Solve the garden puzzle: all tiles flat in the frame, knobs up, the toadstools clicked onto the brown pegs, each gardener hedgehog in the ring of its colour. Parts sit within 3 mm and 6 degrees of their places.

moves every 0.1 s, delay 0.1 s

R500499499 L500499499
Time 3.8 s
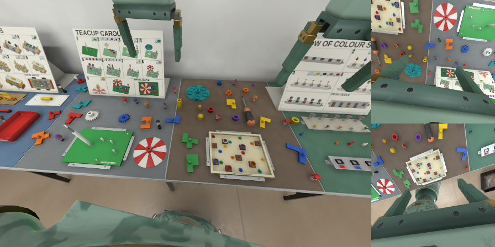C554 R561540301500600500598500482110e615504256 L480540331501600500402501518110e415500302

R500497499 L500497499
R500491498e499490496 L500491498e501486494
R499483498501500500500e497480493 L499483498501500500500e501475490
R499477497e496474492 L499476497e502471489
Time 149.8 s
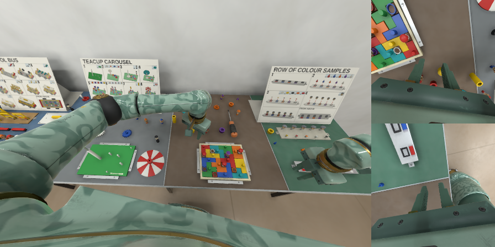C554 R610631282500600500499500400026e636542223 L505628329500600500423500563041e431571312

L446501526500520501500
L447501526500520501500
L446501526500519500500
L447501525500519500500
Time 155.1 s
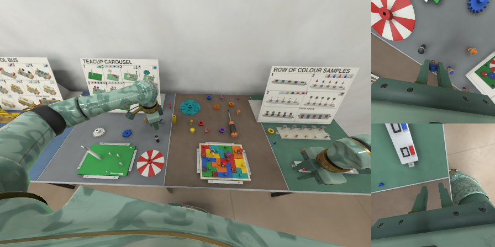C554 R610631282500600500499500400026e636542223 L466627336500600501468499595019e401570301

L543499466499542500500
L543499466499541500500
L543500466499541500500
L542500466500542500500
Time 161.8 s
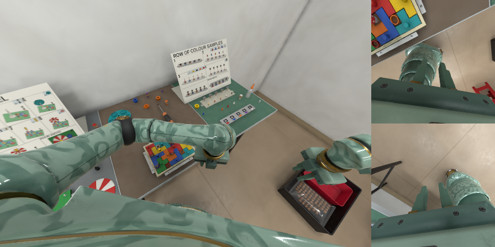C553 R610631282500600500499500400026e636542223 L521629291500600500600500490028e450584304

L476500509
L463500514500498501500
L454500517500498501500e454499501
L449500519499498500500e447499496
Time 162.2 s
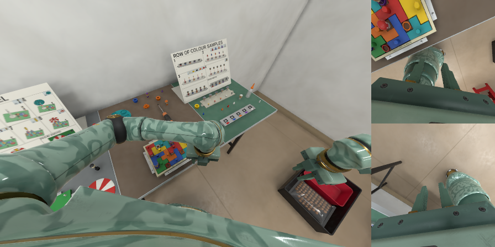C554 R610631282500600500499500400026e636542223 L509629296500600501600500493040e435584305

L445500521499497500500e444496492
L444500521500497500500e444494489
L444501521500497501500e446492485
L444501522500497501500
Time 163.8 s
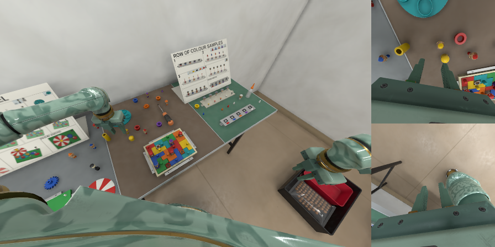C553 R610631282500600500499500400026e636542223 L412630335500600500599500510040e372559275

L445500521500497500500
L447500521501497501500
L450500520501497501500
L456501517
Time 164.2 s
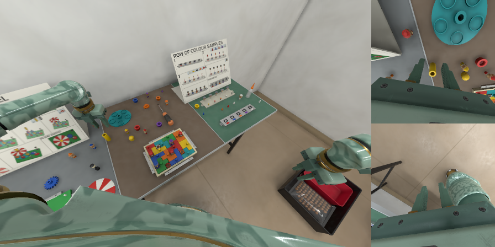C554 R610631282500600500499500400026e636542223 L391630343500600500599500514040e372558275

L464503514500499500500
L475506510
L485508506501499501500
L494505503
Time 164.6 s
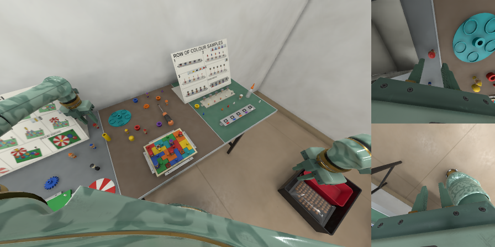C554 R610631282500600500499500400026e637542223 L375632349501600499599499516040e375561279

L499502500
hold
L500500500
hold
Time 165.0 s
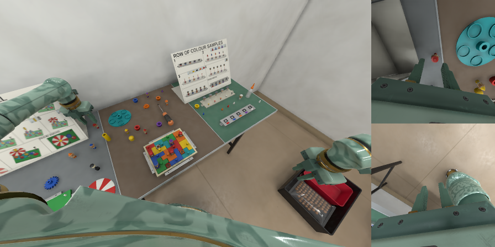C554 R610631282500600500499500400026e636542223 L373633350500600500599500517040e375561279

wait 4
L501499500
hold
hold
L500500500
hold
L506499501
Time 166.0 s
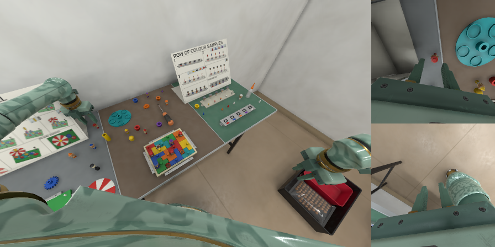C554 R610631282500600500499500400026e636542223 L373633350500600500599500517040e375562279

L516499502500498500500
L523498503501489501500
L523498503503474502500
L520498503504463502500
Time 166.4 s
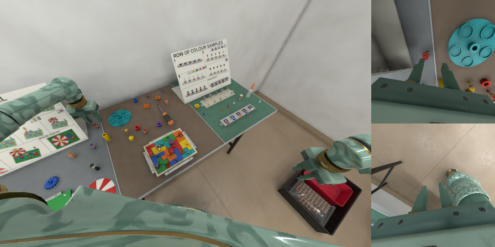C554 R610631282500600500499500400026e636542223 L382633351498600502593501536040e375562279

L520498502505459503500
L520498499504459504500
L519498494504459505500
L510499493503460505500
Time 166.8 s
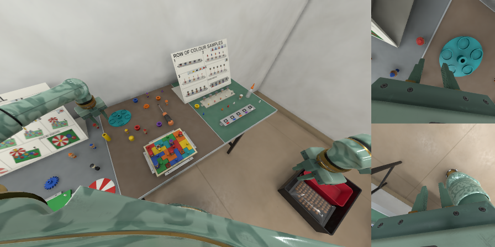C554 R610631282500600500499500400026e636542223 L390632351491599505555501583040e375562280

L497500494502460505500
L487500498502459505500
L481501502501459506500
L480501504500459506500
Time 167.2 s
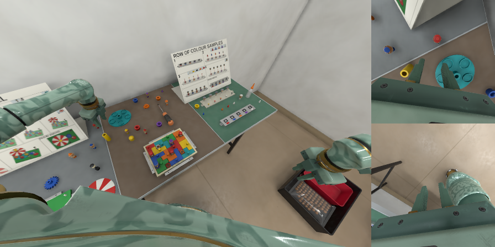C554 R610631282500600500499500400026e636542223 L387632350483599501504500600040e376562281

L480501505499460506500
L481500505498461505500
L482500504498463505500
L487500503499473504500
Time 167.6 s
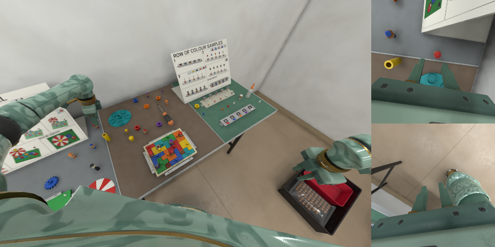C554 R610631282500600500499500400026e636542223 L379633352480597486447501585040e382564288

L495500502500488502500
L499499500500497501500
hold
hold
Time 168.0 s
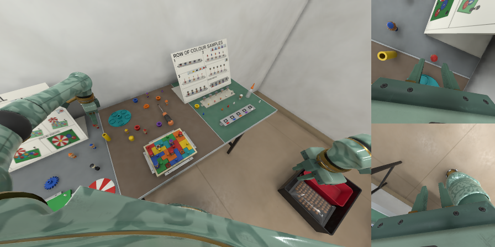C554 R610631282500600500499500400026e636542223 L376633352480596482432500574040e386565292

L495506497
L492513495500501500500
L494517495
L497517497
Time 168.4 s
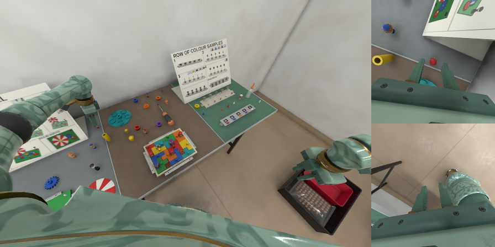C554 R610631282500600500499500400026e636542223 L374636351480596482433500574040e386566291

L498514499501500500500
L500509500501500500489
L500505499
hold
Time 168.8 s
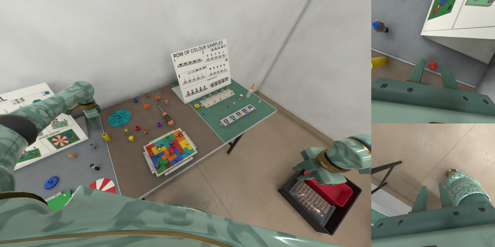C554 R610631282500600500499500400026e636542223 L374642351480596482433500574029e387568291

L500500500
L500499500500500500471
hold
hold
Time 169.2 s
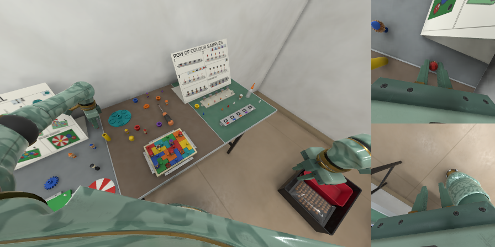C554 R610631282500600500499500400026e636542223 L374642351480596482433500574019e387568291

hold
L500498500
L500488500
L502476499500501500500
L511467494500506500500
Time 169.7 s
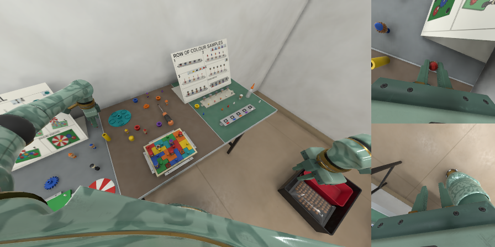C554 R610631282500600500499500400026e636542223 L374639351480596482433500574019e386567290

L522465488499511500500
L536476480499516500500
L547488474499520499500
L551496472499522499500
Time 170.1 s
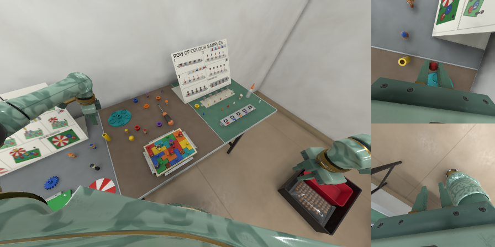C554 R610631282500600500499500400026e636542223 L386627345476596488449498586019e378561284

L553500471498522499500
L553501472498521499500
L554501472499521499500
L554501471499521500500
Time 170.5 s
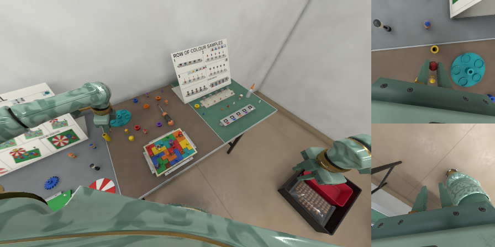C554 R610631282500600500499500400026e636542223 L408626332474596495479499598019e376561281

L553501472499522500500
L554500472499522499500
L554500472499522499500
L553500472499521500500
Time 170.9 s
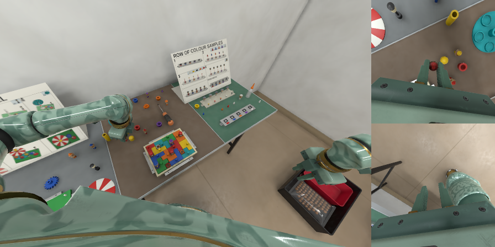C554 R610631282500600500499500400026e636542223 L432626320473596504512500599019e381566285

L553500472500521500500
L554501472500522500500
L553500473499522499500
L551500474499521499500
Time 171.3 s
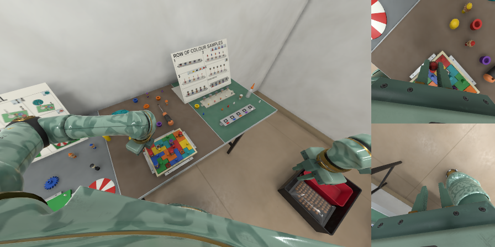C554 R610631282500600500499500400026e636542223 L455626308475596512543500590019e394573294

L549501474500519500500
L542504477500517500500e544505519
L533508482500514499500e534507510
L520513489499509499500e519513499
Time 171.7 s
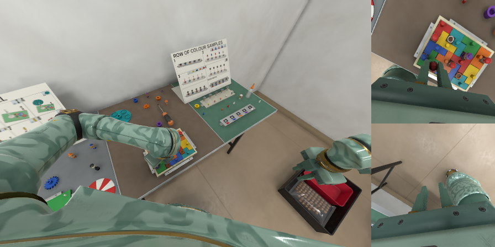C554 R610631282500600500499500400026e636542223 L474628297479596518567500575019e413577304

L508515494499504499500e506516492
L502510498e500511492
hold
L500500500
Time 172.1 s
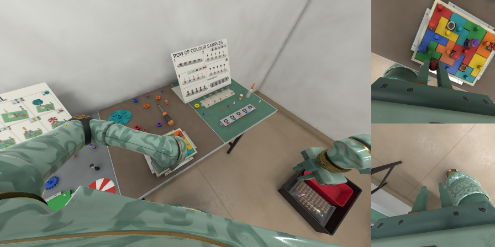C554 R610631282500600500499500400026e636542223 L478633295481596519571500571019e418582302

hold
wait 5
L500500500
L502500502
L502501502
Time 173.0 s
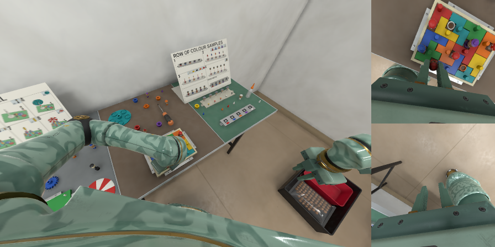C554 R610631282500600500499500400026e636542223 L479633295481596519571500571019e419582302

L501503501
L500505500
L500505499
L500505500
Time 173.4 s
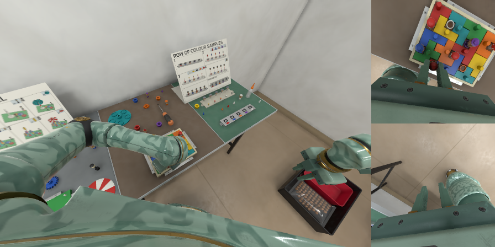C554 R610631282500600500499500400026e636542223 L479634296481596519571500571019e419583302

L500505500
L500505499
L500505499
L500505500
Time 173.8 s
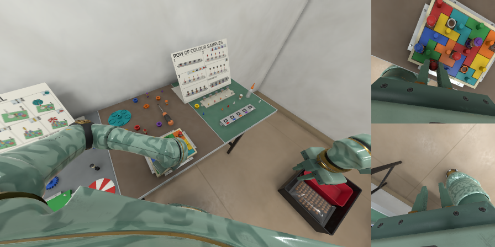C554 R610631282500600500499500400026e636542223 L479637296481596519571500571019e418585300

L500504500
L500504499
hold
L500501500
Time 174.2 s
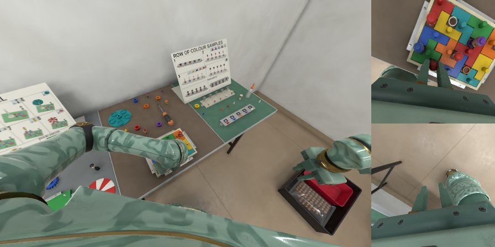C554 R610631282500600500499500400026e636542223 L479639296481596519571500571019e418587299

hold
hold
L499500500500501500510
hold
hold
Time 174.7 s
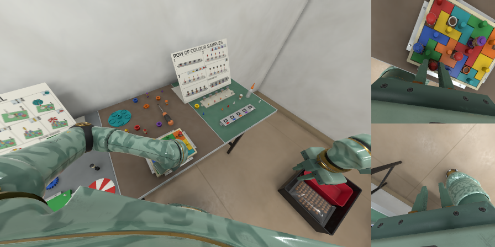C554 R610631282500600500499500400026e636542223 L479639296482596519571500570029e418587299

hold
L500497500
L500490500
L500483500500500501500
L500480500
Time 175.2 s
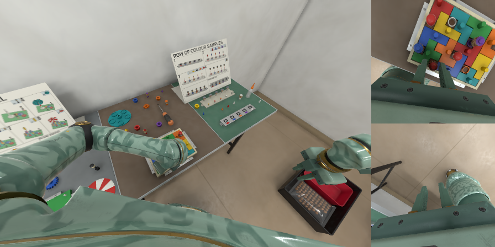C554 R610631282500600500499500400026e636542223 L479636296481596519571500570029e419584301

L501481500
L501486499500499500500
L500492500
L499497500500500500500
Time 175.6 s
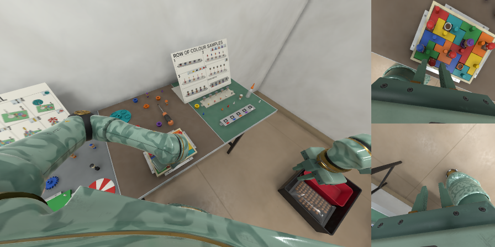C554 R610631282500600500499500400026e636542223 L479629296481596519571500571029e420578306

hold
hold
hold
B500499503
B500497509
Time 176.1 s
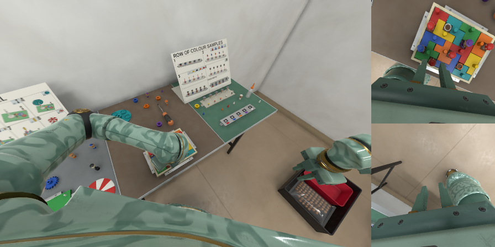C554 R610631282500600500499500400026e637542224 L479629296481596519571500570029e420578305

B501494517
B502491525
B502489534
B502487541
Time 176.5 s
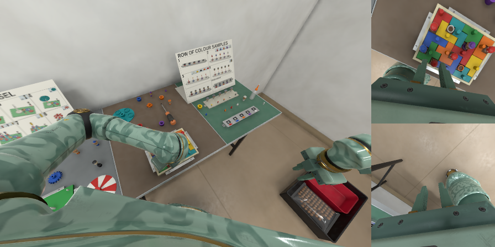C553 R610631282500600500499500400026e637542223 L479629296481596519571500570029e420578306

B503484548
B503482555
B503480561
B504479565
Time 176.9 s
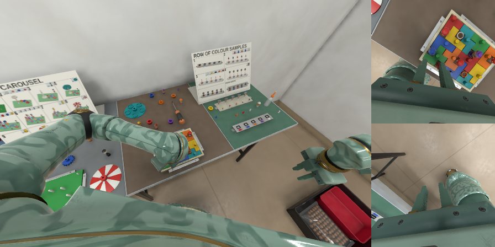C554 R610631282500600500499500400026e637542226 L479629296481596519571500570029e419578304

B505477570
B505475575
B505475577
B506474580
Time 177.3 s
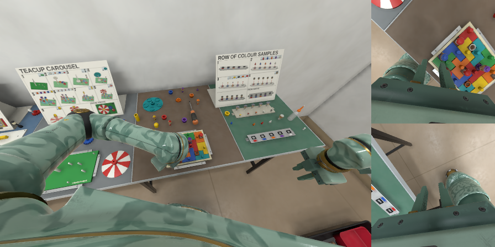C554 R610631282500600500499500400026e636542223 L479629296481596519571500570029e420578305

B506473581
B505473582
B505474582
B506474581
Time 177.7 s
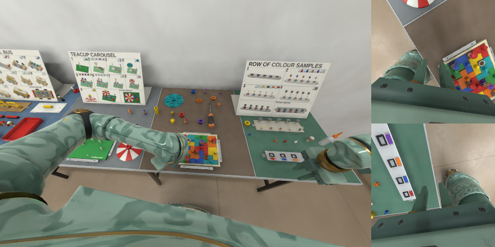C554 R610631282500600500499500400026e636542223 L479629296481596519571500570029e420578305

B506474579
B505474578
B504476573
B504477570
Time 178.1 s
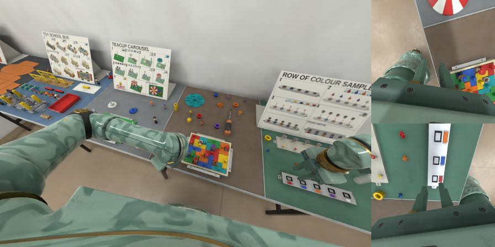C554 R610631282500600500499500400026e637542227 L479629296481596519571500570029e419578303

B504479564
B504481560
B504483554
B503484547
